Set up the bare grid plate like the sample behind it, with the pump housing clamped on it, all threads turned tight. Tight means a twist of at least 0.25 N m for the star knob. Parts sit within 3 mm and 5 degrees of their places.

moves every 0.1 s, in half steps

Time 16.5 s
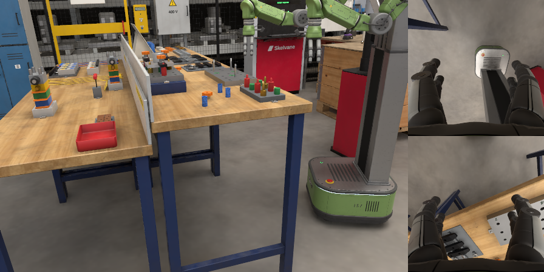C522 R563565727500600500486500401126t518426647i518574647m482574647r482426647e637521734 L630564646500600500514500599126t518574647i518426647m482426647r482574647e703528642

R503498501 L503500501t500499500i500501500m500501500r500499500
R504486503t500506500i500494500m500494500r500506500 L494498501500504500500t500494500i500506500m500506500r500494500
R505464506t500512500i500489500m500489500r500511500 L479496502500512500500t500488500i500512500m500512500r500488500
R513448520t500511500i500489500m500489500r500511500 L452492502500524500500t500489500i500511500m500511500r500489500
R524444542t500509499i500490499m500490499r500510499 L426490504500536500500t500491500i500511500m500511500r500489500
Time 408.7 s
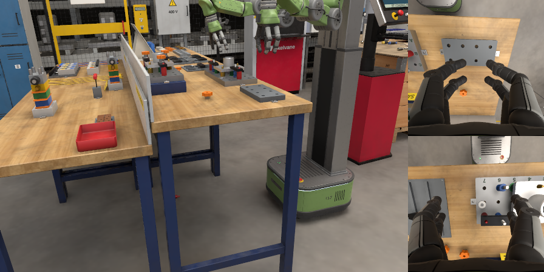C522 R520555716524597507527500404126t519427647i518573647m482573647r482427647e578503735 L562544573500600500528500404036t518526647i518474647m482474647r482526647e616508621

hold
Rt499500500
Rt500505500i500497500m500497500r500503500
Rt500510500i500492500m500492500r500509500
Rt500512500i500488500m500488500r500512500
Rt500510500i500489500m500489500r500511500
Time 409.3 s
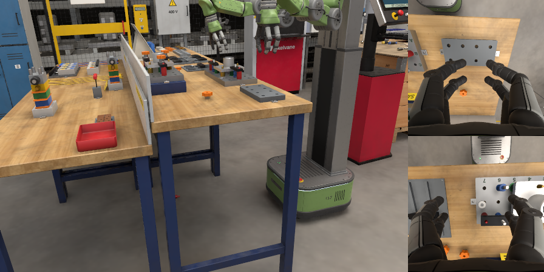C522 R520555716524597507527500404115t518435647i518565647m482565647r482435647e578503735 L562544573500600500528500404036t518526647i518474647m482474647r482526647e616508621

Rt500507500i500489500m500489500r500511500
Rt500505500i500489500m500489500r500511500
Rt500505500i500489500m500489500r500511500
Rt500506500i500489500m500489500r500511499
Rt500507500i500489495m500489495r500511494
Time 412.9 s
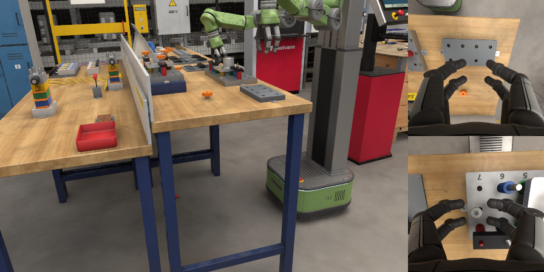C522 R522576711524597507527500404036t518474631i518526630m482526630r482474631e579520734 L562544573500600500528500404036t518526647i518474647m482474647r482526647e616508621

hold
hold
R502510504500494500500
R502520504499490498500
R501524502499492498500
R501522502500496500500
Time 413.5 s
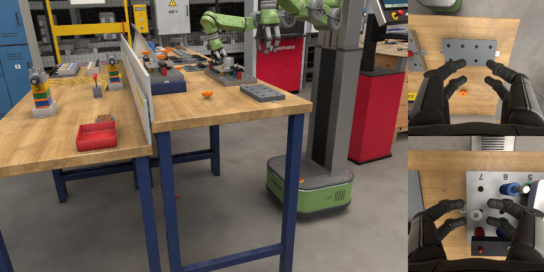C522 R522579711525596508532500405036t518474631i518526630m482526630r482474631e578522733 L562544573500600500528500404036t518526647i518474647m482474647r482526647e616508621

R502522504
R502520504
R503512501
R503502501
hold
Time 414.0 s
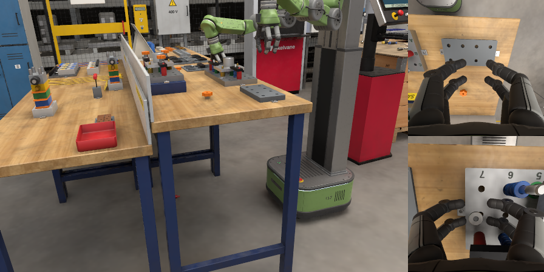C522 R522584711525597509533500405036t518474631i518526630m482526630r482474631e579524733 L562544573500600500528500404036t518526647i518474647m482474647r482526647e616508621

Rt500503500i500498500m500498500r500503500
Rt500505500i500495500m500496500r500505500
Rt500505500m500496500r500505500
Ri500496500m500496500r500505500
Rt500502500i500496500m500496500r500505500
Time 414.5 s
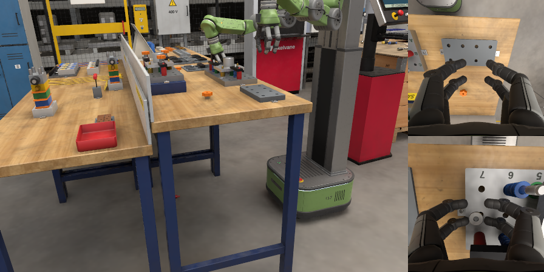C522 R522584711525597509533500405025t518480631i518521630m482522630r482480631e579524733 L562544573500600500528500404036t518526647i518474647m482474647r482526647e616508621

Rt500502500i500496500m500496500r500505500
Rt500502500i500496500m500496500r500505500
Rt500503500i500496501m500499501r500502500
Rt500503500i500496501m500501500r500500499
Rt500504500i500495500r500500499
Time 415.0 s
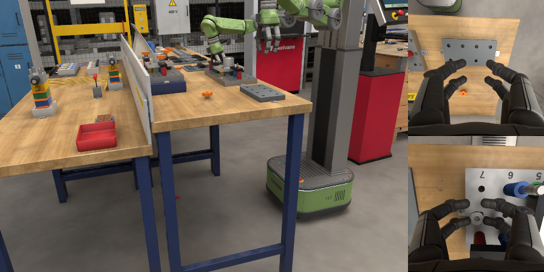C522 R522584711525597509533500405016t518484631i518515631m482520631r482483631e579524733 L562544573500600500528500404036t518526647i518474647m482474647r482526647e616508621

Rt500504500i500495500
Rt500504500i500495500
Rt500503500i500495500
Rt500503500i500495500
Rt500503500i500495500
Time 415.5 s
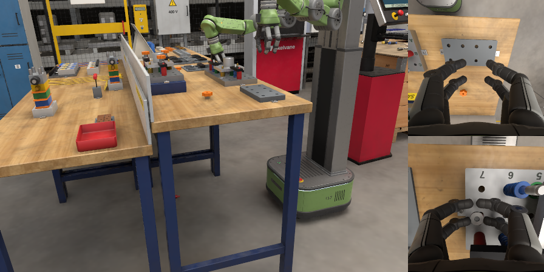C522 R522584711525597509533500405003t518489631i518508631m482521630r482483630e579524733 L562544573500600500528500404036t518526647i518474647m482474647r482526647e616508621

Rt500503500i500496500
Rt500503500
Rt500503500
Rt500503499
Rt500504499
Rt500500499i500497498m500498500r500501500
Rt500501498i500495497m500496499r500503499
hold
Rm500497499
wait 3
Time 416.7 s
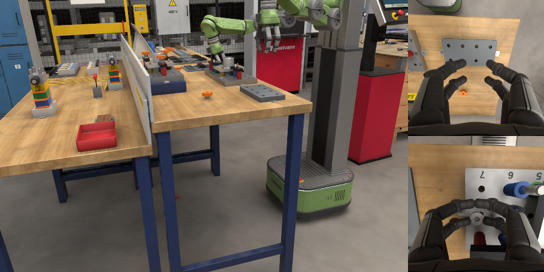C522 R522584711525597509533500405000t518491630i518504630m482520630r482483630e579524733 L562544573500600500528500404036t518526647i518474647m482474647r482526647e616508621

hold
hold
Rt500501499i500497498
hold
hold
hold
hold
hold
hold
Rt500501499
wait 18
R501486502
R501476502
R501472502
R504478503
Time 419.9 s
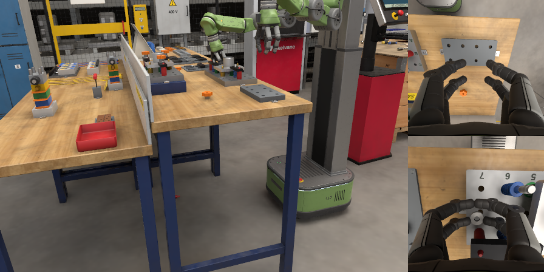C522 R521580711525597509533500405000t518491630i518504630m482520630r482483630e579522733 L562544573500600500528500404036t518526647i518474647m482474647r482526647e616508621

R502484504
R501490502i500498499
R501494502
R503496501
hold
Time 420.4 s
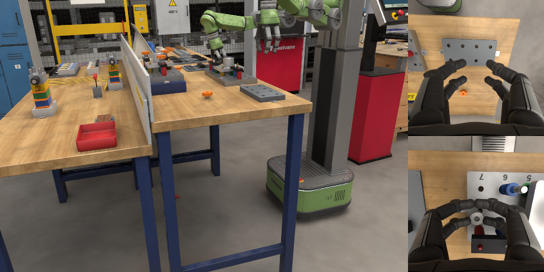C522 R521578711525597509533500405000t518491630i518504630m482520630r482483630e579520733 L562544573500600500528500404036t518526647i518474647m482474647r482526647e616508621

hold
R502498504
hold
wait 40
R501478502500498500500
R500458500500494500500
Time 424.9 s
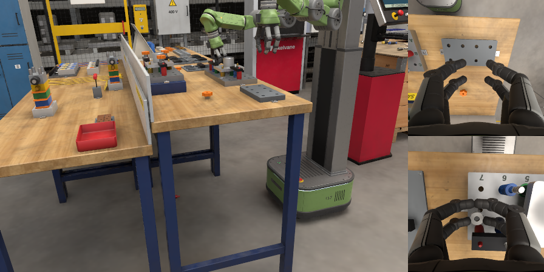C522 R521575711524597509534500406000t518491630i518504630m482520630r482483630e578519733 L562544573500600500528500404036t518526647i518474647m482474647r482526647e616508621

R500452500498490501500
R501458497498486501500
R498470496496478502500
R497482495496472502500
R495490494496470502500
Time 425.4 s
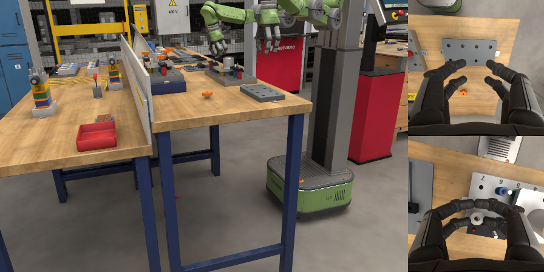C522 R520567710521597511551498414000t518491630i518504630m482520630r482483630e579512732 L562544573500600500528500404036t518526647i518474647m482474647r482526647e616508621

R495494494496468502500
R495496494496466502500
R495494494496468502500
R495494494496468502500
R494494492496468502500
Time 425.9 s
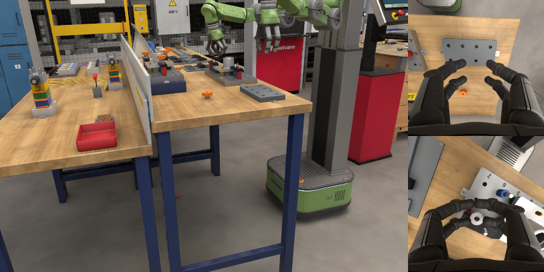C522 R518566707516598514574497433000t518491630i518504630m482520630r482483630e579511730 L562544573500600500528500404036t518526647i518474647m482474647r482526647e616508621

R494494492498468501500e493504490
R494494492498468501500
R494494492498468501500
R494492492498466501500
R494494492500466500500
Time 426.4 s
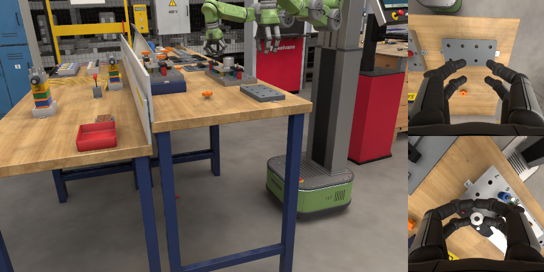C522 R516564705512598517591496459000t518491630i518504630m482520630r482483630e578510728 L562544573500600500528500404036t518526647i518474647m482474647r482526647e616509621

R492494493500468500500
R492494493500468500500
R493494490499468498500
R492492488500468500500
R493494490500468500500
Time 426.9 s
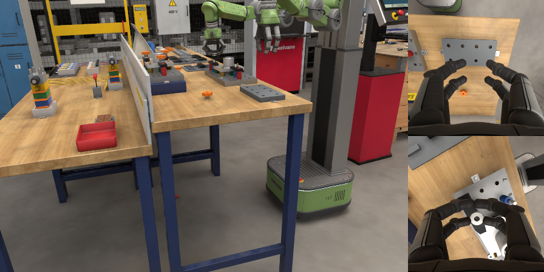C522 R513563702507598520599496488000t518491630i518504630m482520630r482483630e577508726 L562544573500600500528500404036t518526647i518474647m482474647r482526647e616509621

R493494490500468500500
R493494490500468500500
R493494490502468499500
R493494490502468499500
R493498490502470499500
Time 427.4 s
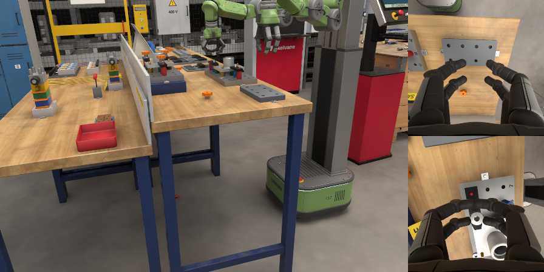C522 R510562698502597522598494518000t518491630i518504630m482520630r482483630e576506723 L562544573500600500528500404036t518526647i518474647m482474647r482526647e616509621

R495504491502472499500
R497510495500482500500
R500516500500494500500
R502516504
R502510504
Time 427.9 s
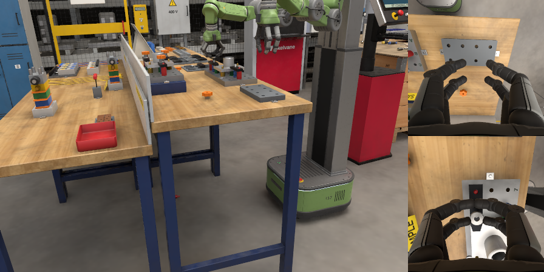C522 R509565697500597523596493528000t518491630i518504630m482520630r482483630e576507722 L562544573500600500528500404036t518526647i518474647m482474647r482526647e616509621

R502506504
hold
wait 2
R503500501
hold
hold
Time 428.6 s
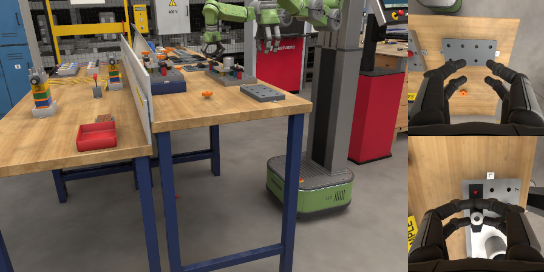C522 R509566697500597523596494528000t518491630i518504630m482520630r482483630e576508722 L562544573500600500528500404036t518526647i518474647m482474647r482526647e616509621

R502498504
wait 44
R502498504501500502500
R502500504503500501500e497508495
R504500503504500503500
R502498504504500503500
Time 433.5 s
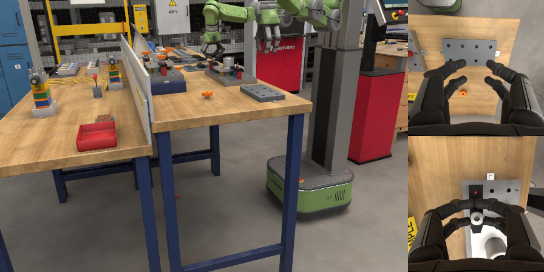C522 R509566697499597525596494528000t518491630i518504630m482520630r482483630e577509721 L562544573500600500528500404036t518526647i518474647m482474647r482526647e616509621

R501498502503500501500
R502500504503500501500
R502500504504500503500
R502500504
R504502503
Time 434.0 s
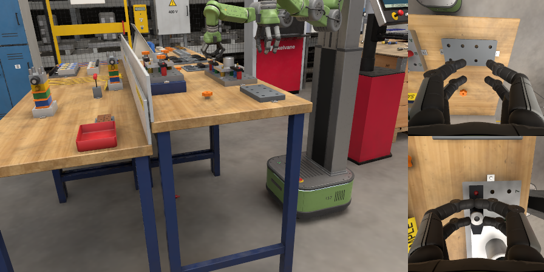C522 R509566697497596528596495527000t518491630i518504630m482520630r482483630e577509721 L562544573500600500528500404036t518526647i518474647m482474647r482526647e616509621

R504506503501500502500
R501508502
R502510504
R502510504
R502510504t500498500i500501499m500498499r500501499
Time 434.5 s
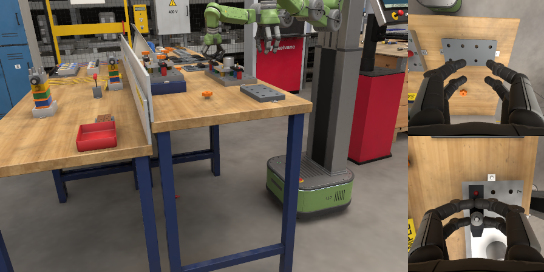C522 R509569697497596528596495527000t518491630i518504630m482520630r482483630e577511721 L562544573500600500528500404036t518526647i518474647m482474647r482526647e616509621

R502508504t500490502i500512501m500502500r500497500
R502506504t500484502i500521500m500506500r500492500
Rt500485500i500520500m500507500r500491500e491536496
Ri500513500r500494500e491534496
Rt500497499i500505500e491532496
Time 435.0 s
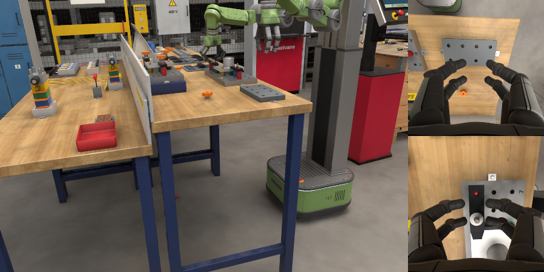C522 R509570697497596528596495527035t518474631i518525630m482526630r482475630e577512721 L562544573500600500528500404036t518526647i518474647m482474647r482526647e616509621

Re491532496
Re491532496
Re491532496
Re491532496
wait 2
R503472501
R503444501t500501500m500499500
R504422494498504501500
